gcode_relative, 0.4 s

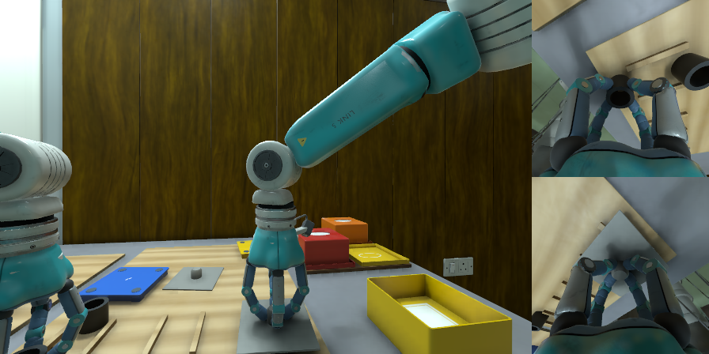R 470 -14 44, 1 0 -100, -100 -4 -1, 18, tips 0 -15 122, 15 0 122, 0 16 123, -17 0 123. L 391 268 38, 1 -1 -100, 87 49 0, 32, tips 0 22 122, 22 0 122, 0 -23 122, -23 0 122. Base. Head 0 0. Camera 168 0 242, 100 0 0, 0 -100 0

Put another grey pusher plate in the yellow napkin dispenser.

T1 G91 G1 X-0.9 Y-59.0 Z47.8 A0.0 B0.5 C1.5 S2.7
T2 G91 G1 X0.0 Y0.0 Z0.0 A0.0 B0.0 C0.0 S17.0
